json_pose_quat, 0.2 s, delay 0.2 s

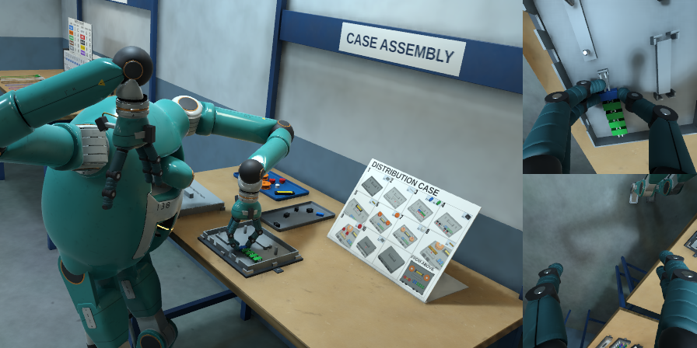R 298 -400 381, 1 0 -100, 0 100 0, 126, tips 0 -75 146, 12 74 147, -12 74 147. L 329 118 35, -2 -1 -100, 73 68 -2, 18, tips 0 18 145, 12 -13 145, -12 -20 146. Base. Camera 856 -1189 780, -33 88 -34, 92 38 9
{"right": {"position": [0.298, -0.400, 0.381], "rotation": [0.003, -0.001, 1.000, 0.001], "gripper": 0.126, "thumb": [0.000, -0.075, 0.146], "index": [0.012, 0.074, 0.147], "middle": [-0.012, 0.074, 0.147]}, "left": {"position": [0.329, 0.118, 0.035], "rotation": [0.009, -0.401, -0.916, 0.009], "gripper": 0.018, "thumb": [0.000, 0.018, 0.145], "index": [0.012, -0.013, 0.145], "middle": [-0.012, -0.020, 0.146]}, "base": [0.000, 0.000, 0.000]}

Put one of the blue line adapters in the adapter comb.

{"left": {"position": [0.329, 0.118, 0.036], "gripper": 0.023, "thumb": [0.000, 0.022, 0.145], "index": [0.012, -0.016, 0.145], "middle": [-0.012, -0.024, 0.147]}}
